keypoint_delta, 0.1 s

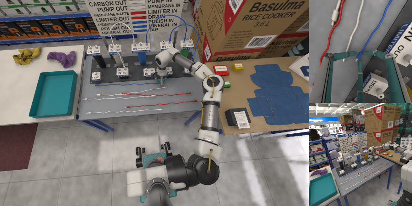R 51 957 556, 0 100 -1, -2 1 100, 31, tips 0 -22 199, 19 11 199, -19 11 200. Base. Camera 1735, 0 93 36, 100 0 0

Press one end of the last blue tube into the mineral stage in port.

R501508500498499502498499502i500500500m500500500 B500500500
